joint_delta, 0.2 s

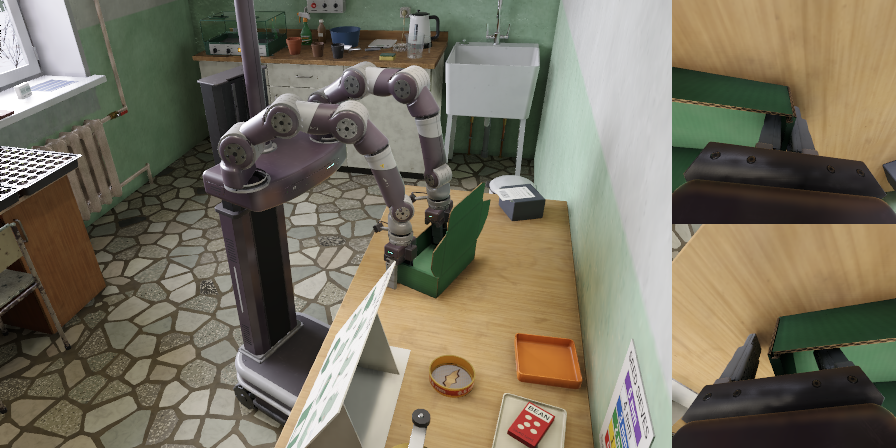R joints -26 57 25 76 -13 22 40, 455 -18 18, 4 -7 -100, 4 100 -7, 70. L joints 1 54 20 92 -17 11 14, 466 209 33, 6 6 -100, 3 100 6, 14. Torso joints 784. Base. Camera 1059 -1065 947, -53 67 -52, 80 60 -5

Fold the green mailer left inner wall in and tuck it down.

R498504500496492503509501 L497497507492477506526495 B500500500
